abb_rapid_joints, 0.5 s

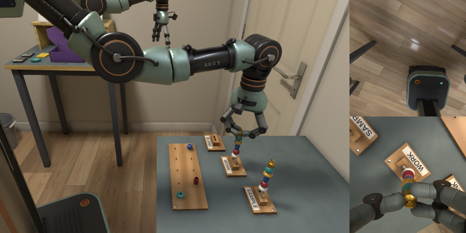R joints 37 26 57 20 -97 -134, 578 -463 125, 0 0 -100, -50 87 0, 5, tips 0 -12 129, 12 10 130, -12 10 130. L joints 52 0 53 0 -105 90, 657 237 208, 0 0 -100, 0 -100 0, 126, tips 0 75 145, 12 -74 147, -12 -74 147. Torso joints 864. Base. Camera 154 -836 502, 42 74 -52, 88 -46 4
T_ROB_R: MoveAbsJ [37.3,25.6,57.2,20.1,-96.7,-133.7], vmax, fine, tool0;
T_ROB_R: g_MoveTo 5.0;
T_ROB_R: Set_thumb [0.0,-11.9,128.8];
T_ROB_R: Set_index [11.5,10.4,130.3];
T_ROB_R: Set_middle [-11.5,10.0,130.4];
T_ROB_L: MoveAbsJ [52.0,0.0,53.4,-0.1,-105.3,90.0], vmax, fine, tool0;
T_ROB_L: g_MoveTo 126.1;
T_ROB_L: Set_thumb [0.0,75.1,145.4];
T_ROB_L: Set_index [11.5,-74.1,146.5];
T_ROB_L: Set_middle [-11.5,-74.1,146.5];
Set_torso [863.9];
Set_base [0.0,0.0,0.0];

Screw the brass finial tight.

T_ROB_R: MoveAbsJ [37.3,25.8,57.0,20.5,-96.8,-68.8], vmax, fine, tool0;
T_ROB_R: g_MoveTo 0.0;
T_ROB_R: Set_thumb [0.0,-5.1,123.9];
T_ROB_R: Set_index [11.5,3.4,126.9];
T_ROB_R: Set_middle [-11.5,3.1,127.2];
T_ROB_L: MoveAbsJ [52.0,0.0,53.3,-0.1,-105.3,90.0], vmax, fine, tool0;
